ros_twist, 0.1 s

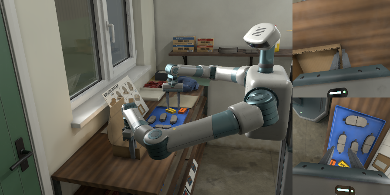R 571 -360 98, -1 -1 -100, 99 11 -1, 56. L 674 141 20, -1 1 -100, 3 100 0, 9. Base. Camera 167 1354 821, 31 -89 -34, -95 -31 -6

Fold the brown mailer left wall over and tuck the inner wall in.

right_twist: {linear: {x: 0.000, y: 0.014, z: 0.005}, angular: {x: -0.03, y: 0.00, z: 0.00}}
right_gripper: {position: 0.056}
left_twist: {linear: {x: 0.000, y: 0.013, z: -0.002}, angular: {x: -0.03, y: 0.00, z: 0.00}}
left_gripper: {position: 0.000}
cmd_vel: {linear: {x: 0.000, y: 0.009}, angular: {z: 0.00}}
